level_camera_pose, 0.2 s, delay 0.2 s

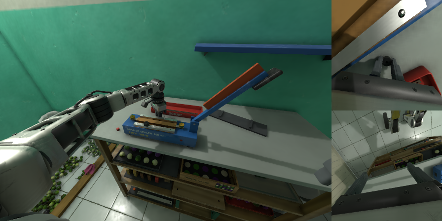R 338 205 74, 0 100 0, -93 0 38, 110. L -42 412 520, 0 100 -1, -47 1 88, 23. Base. Camera 426, 0 56 83, 100 0 0
R584551269500600500407500538110 L489603380500600499453501588023 B500500500

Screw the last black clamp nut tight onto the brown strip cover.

L489599380500600499440501580000
